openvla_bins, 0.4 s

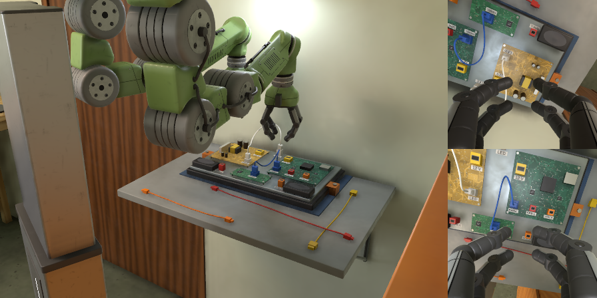R 167 -45 1246, 4 89 45, 94 12 -32, 27, tips 19 -22 147, 18 22 147, -18 21 146, -18 -21 147. L 41 -122 1392, 1 93 38, -97 -8 22, 26, tips 18 21 147, 18 -21 147, -18 -21 147, -18 21 147. Base. Camera 618, 0 -93 -38

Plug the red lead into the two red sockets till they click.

150 116 81 88 67 111 54 128 128 128 128 128 128 128 128 128 128 128 128 128 128 128 128 128 128 54 128 128 128 128 128 128 128 128 128 128 128 128 128 128 128
